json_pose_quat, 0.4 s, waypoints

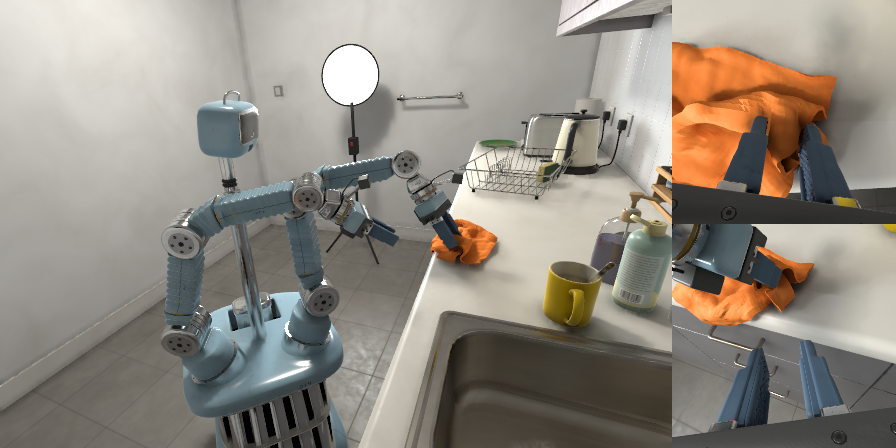R 328 325 980, 24 78 -58, 96 -29 0, 29. L 356 490 942, 47 32 -82, 57 -82 0, 30. Camera 1012 -49 1350, -87 30 -39, 36 93 -7
{"right": {"position": [0.328, 0.325, 0.980], "rotation": [0.273, -0.714, -0.528, -0.371], "gripper": 0.029}, "left": {"position": [0.356, 0.490, 0.942], "rotation": [0.090, -0.912, -0.284, -0.283], "gripper": 0.030}}

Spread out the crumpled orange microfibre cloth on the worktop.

{"left": {"position": [0.334, 0.542, 1.002], "rotation": [0.072, -0.928, -0.243, -0.272]}}
